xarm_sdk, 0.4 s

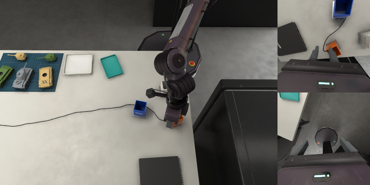R 376 28 261, 0 0 -100, 0 -100 0, 110. L 588 617 87, 10 9 -99, -78 -62 -13, 34. Camera 859 803 845, -28 -40 -87, -82 57 0
right.set_servo_cartesian([376.5, 27.7, 261.2, 179.9, 0.2, 0.0])
right.set_gripper_position(850)
left.set_servo_cartesian([587.8, 616.9, 87.3, -172.4, 0.3, -51.4])
left.set_gripper_position(260)

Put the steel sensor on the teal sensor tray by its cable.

right.set_servo_cartesian([374.6, 28.5, 261.8, 179.9, 0.1, 0.0])
left.set_servo_cartesian([587.8, 619.6, 85.4, -172.3, 0.2, -50.6])
